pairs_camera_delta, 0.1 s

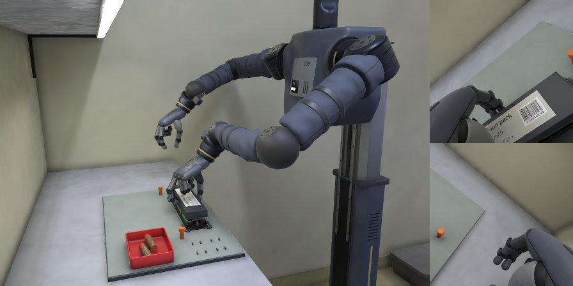R -165 6 1363, 1 97 23, -95 8 -30, 28, tips 15 25 125, 23 68 126, 6 68 125, -10 40 66, -21 39 60. L -84 167 1113, 1 97 23, 95 -8 30, 55, tips 16 -12 125, 24 -82 125, 7 -82 125, -10 -43 56, -22 -41 51. Base. Camera 477, -1 -97 -23

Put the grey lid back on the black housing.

R: position x=+0 y=+0 z=+0 grip=-1 thumb thumb_x=+0 thumb_y=+0 thumb_z=+0 middle middle_x=+0 middle_y=+0 middle_z=+0 ring ring_x=+0 ring_y=+1 ring_z=-1 little little_x=+0 little_y=+0 little_z=+0 | L: position x=+0 y=+4 z=+0 grip=-15 thumb thumb_x=+1 thumb_y=-15 thumb_z=-1 index index_x=-1 index_y=+8 index_z=-1 middle middle_x=+0 middle_y=+7 middle_z=-2 ring ring_x=-1 ring_y=+0 ring_z=+0 little little_x=+1 little_y=+1 little_z=+1 | base forward=+0 left=+0 turn_left=+0.0
